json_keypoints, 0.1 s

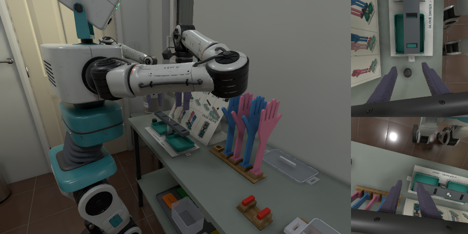R 321 -241 261, -1 0 -100, 7 100 0, 38. L 440 130 130, -1 -14 -99, -100 4 0, 62. Base. Camera -139 -736 497, 60 70 -39, 76 -65 2
{"right": {"points": [321.9, -240.9, 380.5, 318.7, -270.0, 260.6, 322.8, -212.0, 260.5]}, "left": {"points": [441.1, 147.7, 249.0, 398.8, 131.8, 130.5, 481.1, 128.9, 130.1]}, "base": [0.0, 0.0, 0.000]}

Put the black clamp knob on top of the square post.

{"right": {"points": [322.5, -241.3, 380.5, 319.2, -270.4, 260.5, 323.4, -212.4, 260.4]}, "left": {"points": [450.1, 162.7, 206.2, 408.8, 153.6, 86.5, 491.0, 157.9, 86.2]}}
